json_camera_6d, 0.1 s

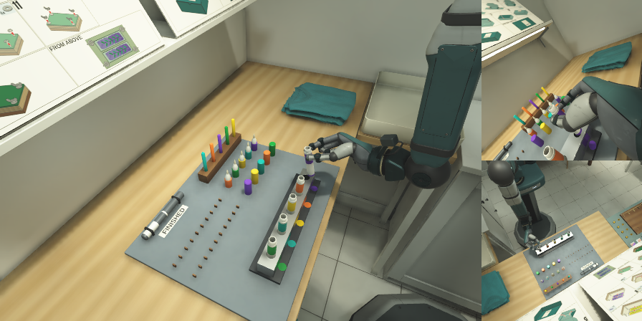R 169 -17 671, -94 22 25, 6 -61 79, 5, tips 15 33 124, 16 60 125, 7 45 62. Camera 1383, -4 -73 -68
{"arm": {"position": [0.169, -0.017, 0.671], "rotation": [-0.328, -0.760, -0.561, 0.063, -0.610, 0.790], "gripper": 0.005, "thumb": [0.015, 0.033, 0.124], "index": [0.016, 0.060, 0.125], "middle": [0.007, 0.045, 0.062]}}

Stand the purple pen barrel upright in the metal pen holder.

{"arm": {"position": [0.171, -0.013, 0.672], "rotation": [-0.194, -0.734, -0.651, 0.057, -0.671, 0.739], "gripper": 0.000, "thumb": [0.016, 0.045, 0.120], "index": [0.018, 0.049, 0.121], "middle": [0.006, 0.045, 0.062]}}
